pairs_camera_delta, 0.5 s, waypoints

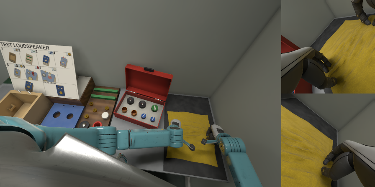R 377 241 701, -1 60 80, 40 -73 55, 17, tips 16 36 122, 21 56 123, 4 81 125. L 185 219 717, 0 61 79, -32 75 -58, 29, tips 15 -24 125, 21 -74 125, 4 -63 125. Base. Head 24 53. Camera 719, 0 -61 -79

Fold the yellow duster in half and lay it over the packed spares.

R: position x=+0 y=+4 z=+2 rotation rx=-0.6 ry=-0.1 rz=+0.1 grip=-1 thumb thumb_x=-1 thumb_y=-3 thumb_z=+1 index index_x=+1 index_y=+4 index_z=+3 middle middle_x=+0 middle_y=-14 middle_z=+0 | L: position x=-2 y=+1 z=+3 rotation rx=+0.0 ry=-0.2 rz=+0.1 grip=-29 thumb thumb_x=+4 thumb_y=-38 thumb_z=-14 index index_x=-1 index_y=+28 index_z=-7 middle middle_x=+1 middle_y=+15 middle_z=-5 | base forward=+0 left=+0 turn_left=+0.0 | head pan=-0.1 tilt=+0.0
